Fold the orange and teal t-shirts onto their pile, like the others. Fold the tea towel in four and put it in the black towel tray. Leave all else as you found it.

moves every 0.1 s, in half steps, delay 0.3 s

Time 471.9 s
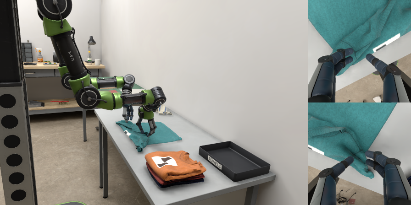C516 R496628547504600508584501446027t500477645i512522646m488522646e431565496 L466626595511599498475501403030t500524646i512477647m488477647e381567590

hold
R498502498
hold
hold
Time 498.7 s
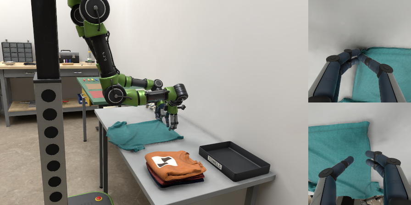C516 R528623567498600505541505409027t500477646i512522647m488522647e454567519 L517638635502600495541495409000t500505643i512492645m488493645e430560627

R376490545
R376492545
R376492545
R376492545
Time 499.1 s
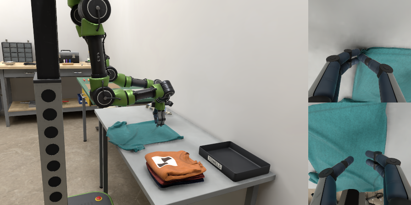C516 R510621574498600505541505409027t500477646i512522647m488522647e441569516 L517637635502600495541495409000t500505643i512492645m488493645e430560627

R376490545
R376490545
R381492548
R391502563
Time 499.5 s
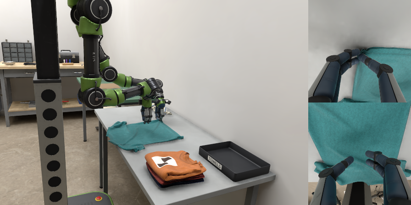C516 R491620581498600504541505409028t500477646i512522647m488522647e431569509 L517638635502600495541495409000t500505643i512492645m488493645e430560627

R405512580
R415520595
R422522602
R424524604
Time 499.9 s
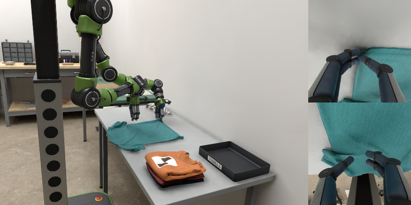C516 R473619589499600504541505409028t500477646i512522647m488522647e427568502 L517637635502600495540495409000t500505643i512492645m488493645e430560627

R424524604
R422524604
R425526600
R443532577
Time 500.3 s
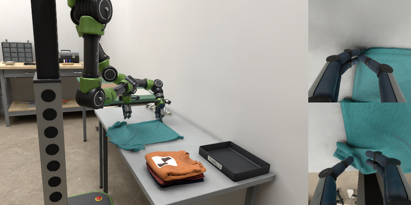C516 R460622604498600504541505409028t500477646i512522647m488522647e433569506 L517638635502600495541495409000t500505643i512492645m488493645e430560627

R464538549
R481544526
R492542515
R495532507
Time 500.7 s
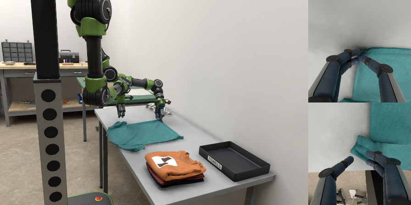C516 R449627619498600504541505409028t500477646i512522647m488522647e437569516 L517638635502600495540495409000t500505643i512492645m488493645e430560627

hold
hold
hold
hold
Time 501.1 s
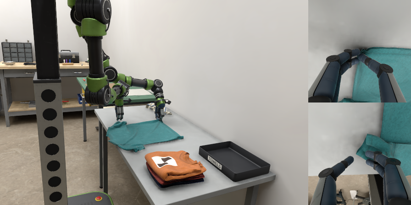C516 R447633623498600505541505409028t500477646i512522647m488522647e437569520 L517638635502600495541495409000t500505643i512492645m488493645e430560627

R500512498498500500500t500498500i500502500m500501500
R502522498496500498500
R502526498i500501500m500501500
R500524498
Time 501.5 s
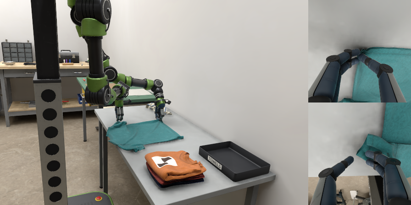C516 R447634623498600505541505409028t500477646i512522647m488522647e437569520 L517638635502600495541495409000t500505643i512492645m488493645e430560627

R500520498
R500518498t500501500
R500512496t500504499i500497499m500497499
Rt500504500i500496500m500496500
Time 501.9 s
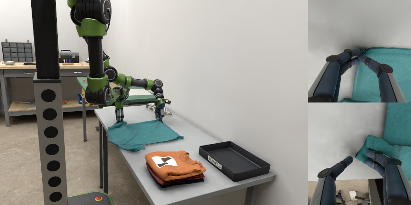C516 R447638623498600503541503409031t500475646i512523647m488523647e437569521 L517638635502600495541495409000t500505643i512492645m488493645e430560627

R501504492t500502499i500498500m500498500
R501504492t500506498i500495499m500495499
R501504492t500511496i500492498m500492498
R501502492i500493498m500493498
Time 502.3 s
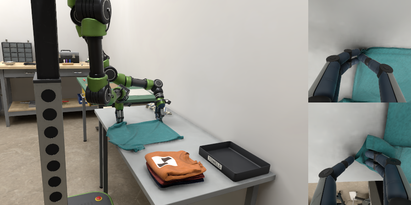C516 R447639622499600503541503409025t500479645i512521646m488520646e437569522 L517637635502600495540495409000t500505643i512492645m488493645e430560627

R501502492t500507498i500494499m500494499
R501500492t500504499i500496499m500496499
R501500492t500503500i500496500m500496500
R501500492t500503500
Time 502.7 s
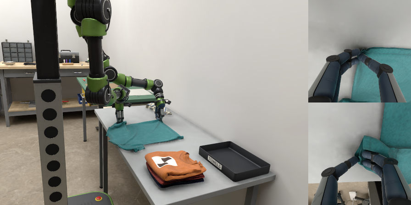C516 R448640621499600503541503409008t500488642i512513644m488513644e437569521 L517638635502600495541495409000t500505643i512492645m488493645e430560627

R501500492t500503500i500497500m500497500
R501500492t500503500i500497500m500497500
R501500494t500503499i500497499m500497499
Rt500504499i500497499m500496499
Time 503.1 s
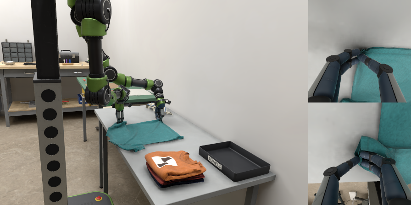C516 R448640620499600503541503409000t500492641i512509644m488509644e437569520 L517637635502600495541495409000t500505643i512492645m488493645e430560627

Ri500497499
hold
Rt500504499i500497499
Rm500496499
Ri500496499
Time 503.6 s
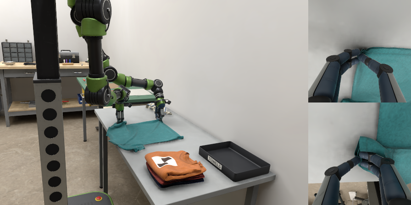C516 R448640620498600503541503409000t500494642i512508644m488508644e437569519 L517638635502600495541495409000t500505643i512492645m488493645e430560627

Rt500504498
Rt500505498
hold
Ri500496499
hold
Rm500495499
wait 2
R500486496i500496499 L500494498
R501472492t500506498 L500490496
R503458490i500495499m500495498 L501488494
R505454487i500495498 L501486492
R503464492t500507497m500494498
hold
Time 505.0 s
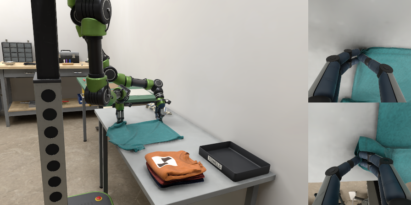C516 R449639619499600503541503409000t500493643i512507645m488507645e437569518 L518637635502600495541495409000t500505643i512492645m488493645e430560627

hold
Ri500494498
hold
hold
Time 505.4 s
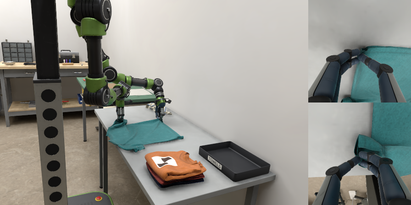C516 R449633618499600503541504409000t500494643i512507645m488507645e437569517 L518636634502600495540495409000t500505643i512492645m488493645e430560627

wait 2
R506478481 L501490492
R512456466 L504482485
R518438451 L509474477
R522432445 L511472473
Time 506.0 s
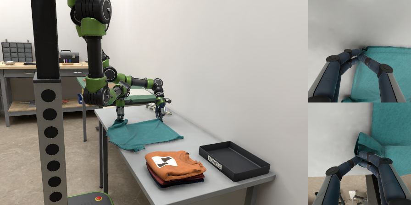C516 R449633618499600503541503409000t500493643i512507645m488507645e437569517 L518635634502600495541495409000t500505643i512492645m488493645e430560627

R526436432 L514472466
R531442422 L515474460
R536448411 L519478455
R539454407 L519480453
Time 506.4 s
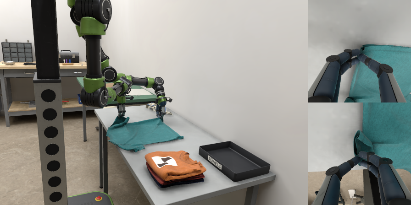C516 R452624611498600503541504409000t500493643i512507645m488507645e435569511 L519632631502600495541495409000t500505643i512492645m488493645e430561626

R541476404 L520488451
R541504402 L518498451
R541526402 L518508451
R541538402 L519512453
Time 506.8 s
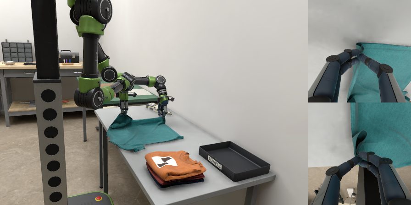C516 R458616598498600504541504409000t500493643i512506645m488507645e431569503 L522629625502600495541495409000t500505643i512492645m488493645e431560624

R538550411 L517518458
R534560417 L516520462
R529570424 L514524464
R528570430 L512524466
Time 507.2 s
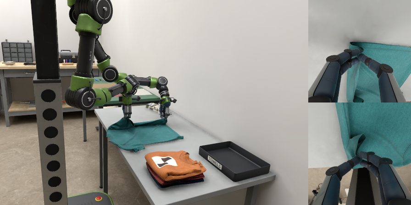C516 R465619583498600503541504409000t500493643i512506645m488507645e424567495 L525630617502600495541495409000t500505643i512492645m488493645e433559622

R521564443 L511524471
R517552458 L507522477
R509534475 L504516485
hold
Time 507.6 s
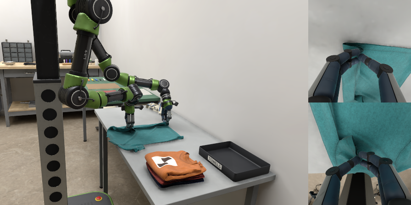C516 R470630571498600503541504409000t500493643i512506645m488507645e417565494 L528634612502600495540495409000t500505643i512492645m488493645e436558620

R499506494
hold
hold
hold
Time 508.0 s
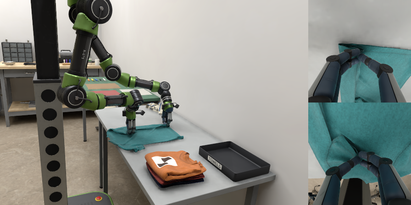C516 R472635567498600503541504409000t500493643i512506645m488507645e414565495 L529636609502600495541495409000t500505643i512492645m488493645e438557619

R500504496 L500502496
R503510494t500503499i500498499m500497499 L501504494t500498499i500504499m500503499
R503510490t500495501i500505500m500504500 L503506490t500506501i500497500m500496500
R505508489t500492502i500507501m500507501 L503504488t500509502i500494501m500493501
R505504487t500487502i500512501m500512501 L504502485t500514502i500488501m500488501
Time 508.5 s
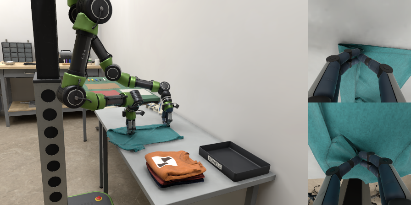C516 R472636567499600503541503409000t500493643i512506645m488507645e414565495 L529637609502600495541495409000t500505643i512492645m488493645e438557619

R506502483t500493501i500506501m500507501 L504500485t500507502i500493501m500493502
R506500481t500492501i500508501m500508501 L506500483t500508501i500492501m500492501
R507500477t500496500i500504500 L508498479
R509498475t500495500i500505500m500505500 L507498477t500505500i500495500m500496500
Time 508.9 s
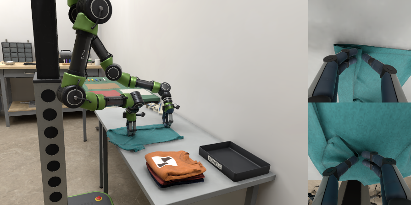C516 R473637565498600503541504409014t500484645i512515646m488515646e413565496 L530637607502600495540495409015t500516645i512485646m488485646e439556619

R509498475 L509496475
R509494475 L507494477t500501500
R509488477 L508488479m500499500
R508472479 L506472483
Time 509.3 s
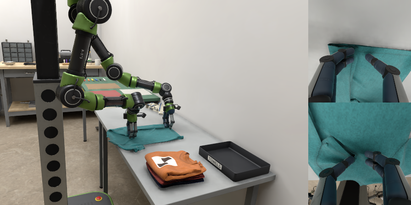C516 R474637562498600503541504409026t500478645i512521646m488521647e412565496 L531637604502600495541495409027t500522646i512479647m488479647e441555617

R506454485 L505452487
R503432492 L501432492
R500422496 L499420494
R498436498 L498434498
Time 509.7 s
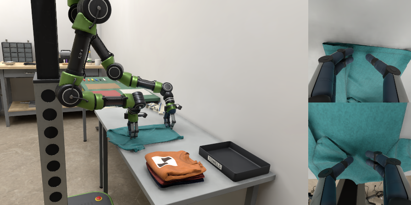C516 R476635558498600503541504409028t500477645i512522646m488522647e410565498 L533635601502600495541495409028t500523646i512478647m488478647e442555616

hold
hold
R498494500
hold
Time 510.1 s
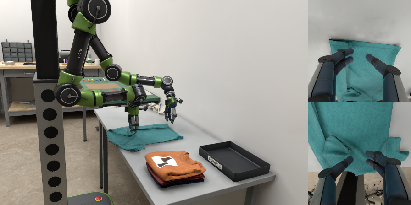C516 R476624557499600503541503409028t500477645i512522646m488522647e408564498 L533625600503600495540495409028t500523646i512478647m488478647e439556616

hold
hold
hold
hold
hold
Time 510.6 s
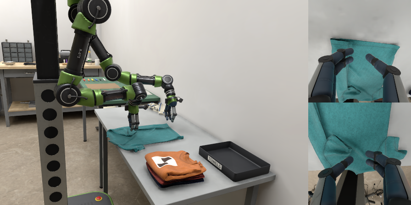C516 R476623557499600503541503409028t500477645i512522646m488522647e408564498 L533624600502600495541495409028t500523646i512478647m488478647e439556616

hold
B500496500
B500485500
R498498500 B501469500
B501456500
B501449500
B501451500
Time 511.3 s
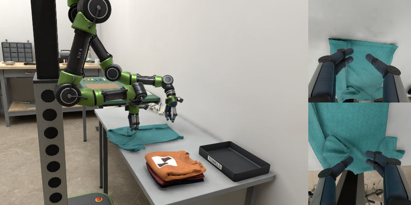C516 R477623555499600502541503409028t500476645i512522646m488522647e409564496 L534623598502600495541494409028t500523646i512478647m488478647e440556614

R498500498 B501459500
B501473500
hold
hold
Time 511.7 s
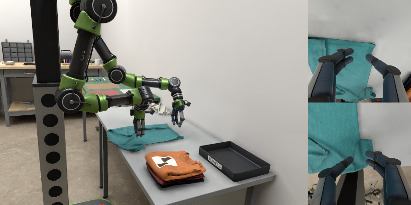C516 R486623535498600504541504409028t500476645i512522646m488522647e417564478 L544624578502600496540495409028t500523646i512478647m488478647e448556596

hold
hold
hold
hold
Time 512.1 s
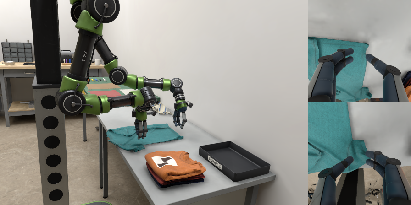C516 R488623533499600503541503409028t500476645i512522646m488522647e421564472 L545624575502600495541495409028t500523646i512478647m488478647e451557590

hold
hold
hold
R514496496t500501500m500499500 L467496508t500501500m500499500
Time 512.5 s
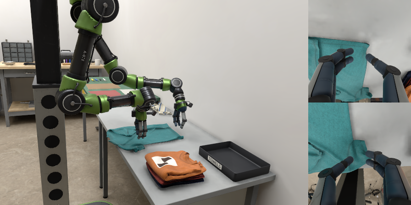C516 R488623532498600503541504409028t500476645i512522646m488522647e420564472 L545624575502600495540495409028t500523646i512478647m488478647e451556590

R533496488 L439492509
R548494480 L413490510
R554494479502500500500 L403490512
R554494479 L399490514
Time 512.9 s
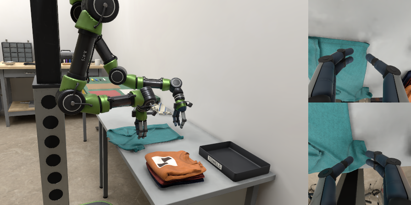C516 R489623532498600503541503409028t500477645i512522646m488522647e420564472 L543623575502600495541495409029t500523646i512478647m488478647e450557590

R556492479 L399490514
R556492479 L399490514
R558492479500500500500 L399488514
R556494479 L401488514
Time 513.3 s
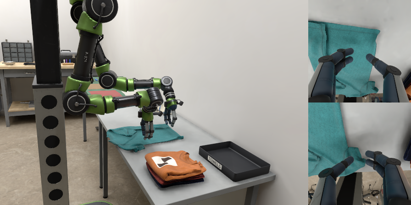C516 R497622529498600504541505409027t500477645i512522646m488521647e424566478 L529622577503600495540494409030t500524646i512478647m488477647e436563590

R556494483 L400490510
R563496505 L406492489
R570500530 L411496464
R576502549 L419498445
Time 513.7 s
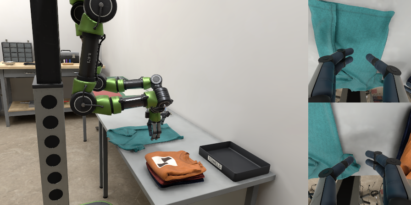C516 R506621526498600505541505409027t500477645i512522646m488521647e430568482 L514620579503600495540494409030t500524646i512478647m488477647e421568590

R580504559 L422500435
R580504563 L423500431
R580504563 L421498431
R578504565 L421498431
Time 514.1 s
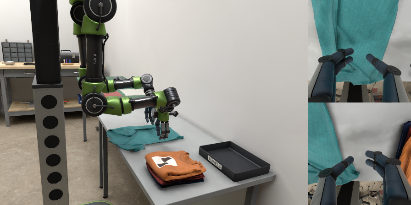C516 R517622530498600504541505409027t500477645i512522646m488521647e441569485 L501620574502600495540495409030t500524646i512478647m488477647e407569589

R580504565 L421498431
R580504565 L421500431
R578506565 L427500428
R560510567 L448508416
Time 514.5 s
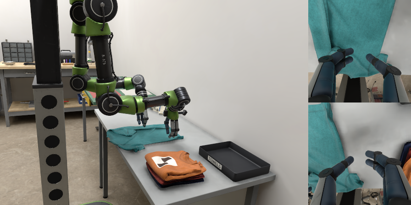C516 R529623539498600504541504409027t500477645i512522646m488521647e455569490 L489620564502600496541495409030t500524646i512478647m488477647e396569589

R541514572 L472516401
R525518574 L493524388500500500500
R519520574 L502526381
R517522575 L506528378500500502500
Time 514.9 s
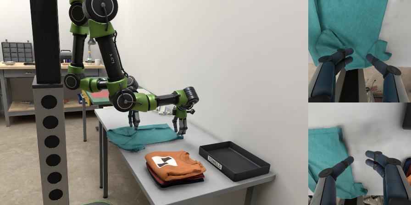C516 R541624550498600504541504409027t500477645i512522646m488521647e469566496 L479620552502600496541495409030t500524646i512478647m488477647e387568592

R514522571 L504528383
R509524555 L505532405500500500500
R504526536 L506534433
R498530520 L505538457
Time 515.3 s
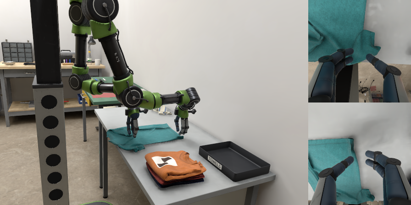C516 R544627561498600504541504409027t500477645i512522646m488521647e476564502 L479624534502600497541496409030t500524646i512478647m488477647e394569593

R497528512 L504538469
R497520508 L504528481
hold
R498504502 L500506496
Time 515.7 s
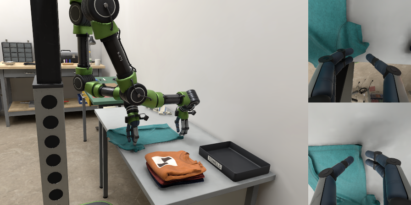C516 R545632567498600504541504409027t500477645i512522646m488521647e480562506 L480630523502600497541497409030t500524646i512478647m488477647e401569590

hold
hold
hold
R500508500m500501500 L499512494t500502500i500498500m500498500
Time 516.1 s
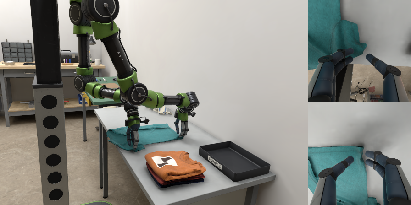C516 R545634568498600504541505409027t500477645i512522646m488521647e480561507 L481633522502600497541496409030t500524646i512478647m488477647e402569589

R502518500 L501522492
R502522500 L501528490m500499500
R500522500 L499528494
R500520500 L500526498
R498520500 L498524500t500499500i500501500m500501500
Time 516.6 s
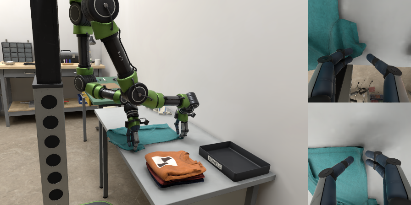C516 R546636568498600504541505409027t500477645i512522646m488522647e481561507 L481635521502600497541496409033t500526646i512476647m488476647e403569589

Rt500503499i500498499m500497499 L496516502t500495499i500503499m500504499
R496508502t500503500i500497500m500497500 L495510505t500496500i500504500m500504500
R495502505t500502500i500499500m500498500 Lt500497499i500502500m500502499
R495500507t500505498i500496499m500496499 L495504507t500494498i500504499m500505499
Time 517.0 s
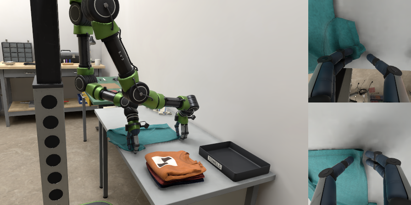C516 R546639568498600504541505409027t500477645i512522646m488522647e482560508 L481639520502600497541496409032t500525646i512476647m488476647e404569588

R495500507t500503500i500496500m500496500 L495504507t500499500i500500501m500501500
Rt500502500i500498500m500498500 L493504507t500498500i500501501m500502500
R497500504t500506499i500496499m500495499 L493502507t500494499i500503500m500504499
R497500504t500510496i500492497m500492497 L493502509t500489496i500506498m500508498
